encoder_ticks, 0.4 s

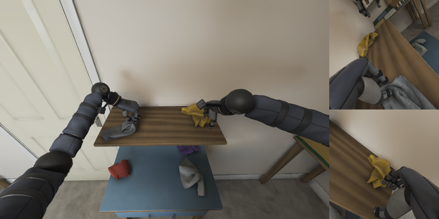R joints 85 54 -81 117 -128 76 -115, 560 -199 1244, 9 0 -100, 100 1 9, 55, tips 15 12 124, 21 82 125, 4 82 125, -12 82 121, -28 84 109. L joints 56 22 -28 67 75 -91 -64, 632 157 1174, 9 -7 -99, -8 99 -7, 5, tips 15 -29 125, 21 -49 125, 4 -49 127, -13 -47 121, -28 -49 110. Torso joints 913. Base. Head 0 38. Camera 137 -1 1637, 79 0 -62, 0 -100 0
3017,2663,1124,3377,594,2912,737,55,15,12,124,21,82,125,4,82,125,-12,82,121,-28,84,109,2688,2301,1734,2808,2901,1008,1324,5,15,-29,125,21,-49,125,4,-49,127,-13,-47,121,-28,-49,110,913,0,0,2048,2047,2481

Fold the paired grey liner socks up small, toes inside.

3016,2663,1124,3378,594,2912,737,55,15,12,124,21,82,125,4,82,126,-12,82,121,-28,84,109,2618,2343,1830,2877,2972,1046,1349,0,16,-49,119,20,-41,122,4,-42,123,-13,-48,121,-28,-49,110,913,0,0,2048,2048,2480
